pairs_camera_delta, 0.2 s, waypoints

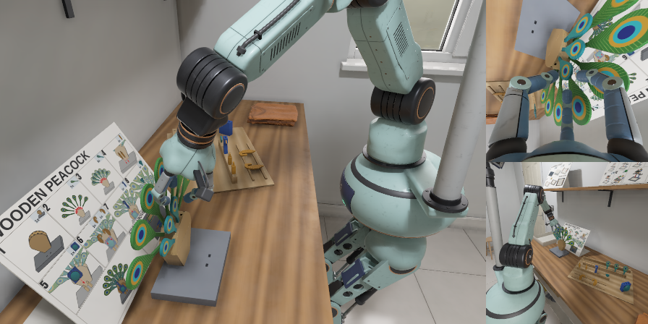R -129 59 581, -35 66 66, -93 -34 -14, 33, tips 0 -24 147, 21 13 146, -21 13 146. Base. Camera 595, 2 -85 -52

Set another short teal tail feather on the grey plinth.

position x=+29 y=-17 z=+4 rotation rx=+0.0 ry=+0.1 rz=-0.1 grip=+1 thumb thumb_x=+0 thumb_y=-1 thumb_z=+0 index index_x=-1 index_y=-1 index_z=+0 middle middle_x=+0 middle_y=+0 middle_z=+0 | base forward=+0 left=+0 turn_left=+0.0
